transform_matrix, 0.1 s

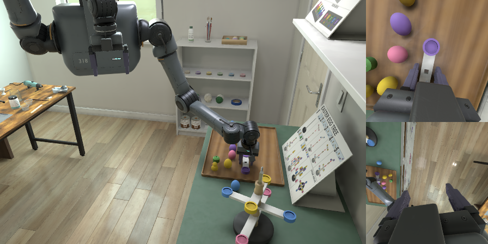R 316 55 522, 0 0 -100, 0 -100 0, 94. L 258 610 20, -25 10 -96, 37 93 0, 41. Base. Camera 1252 144 816, -87 14 -48, 17 99 -1
right matrix: 1.000 0.001 0.000 0.316 0.001 -1.000 -0.001 0.055 0.000 0.001 -1.000 0.522; gripper: 0.094
left matrix: -0.892 0.374 -0.254 0.258 0.359 0.927 0.103 0.610 0.274 0.000 -0.962 0.020; gripper: 0.041
base: 0.000 0.000 0.000

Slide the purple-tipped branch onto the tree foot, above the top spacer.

right matrix: 1.000 0.000 0.000 0.316 0.000 -1.000 0.000 0.055 0.000 0.000 -1.000 0.522
left matrix: -0.892 0.374 -0.254 0.258 0.359 0.928 0.103 0.610 0.274 0.001 -0.962 0.020; gripper: 0.013
